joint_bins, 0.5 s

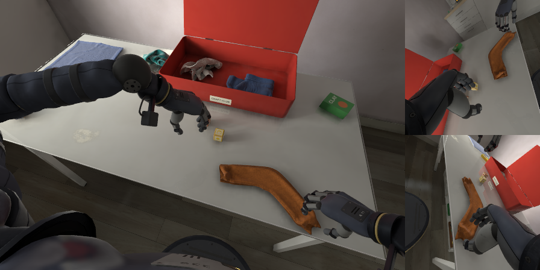R joints 58 92 -97 142 50 -29 11, 297 -242 63, 1 0 -100, 63 77 1, 46, tips 15 16 124, 21 77 125, 4 77 125, -13 78 121, -27 80 109. L joints 67 61 -73 127 77 -58 4, 427 135 161, 0 1 -100, -48 88 0, 44, tips 15 -17 124, 21 -77 125, 4 -76 125, -13 -77 121, -28 -79 109. Torso joints 639. Base. Head 15 55. Camera 120 18 600, 55 15 -82, 26 -97 0

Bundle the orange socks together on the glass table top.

123 121 123 121 111 137 139 137 128 127 128 128 129 128 128 129 128 128 129 128 128 130 128 128 128 128 128 128 128 128 117 128 128 128 128 128 128 128 128 128 128 128 128 128 128 128 128 128 128 128 128 128
